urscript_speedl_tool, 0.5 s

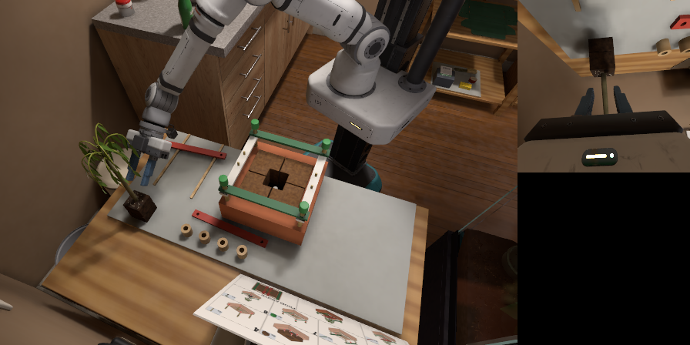R -334 661 446, -31 58 -76, 93 0 -38, 36. Camera 797, -1 82 57, 100 1 0

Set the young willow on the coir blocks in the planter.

speedl(in_tool([0.000, -0.002, 0.074, -0.01, -0.01, 0.01]), a=5)
rq_move(171)
